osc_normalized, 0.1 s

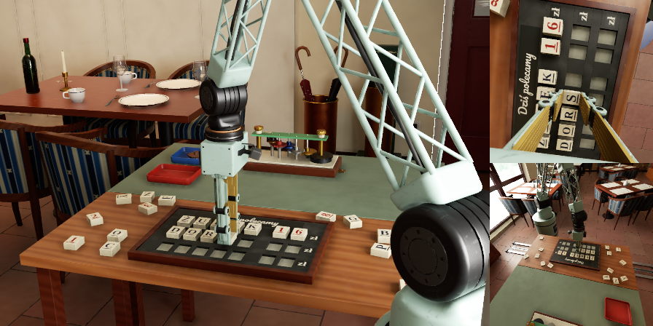R 535 -418 44, 0 0 -100, 0 100 0, 43. Base. Camera 79 854 690, 29 -90 -33, -95 -30 -2

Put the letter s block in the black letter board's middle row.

[0.000, 0.000, 0.000, 0.000, 0.000, 0.000, 0.36, 0.000, 0.000, 0.000]
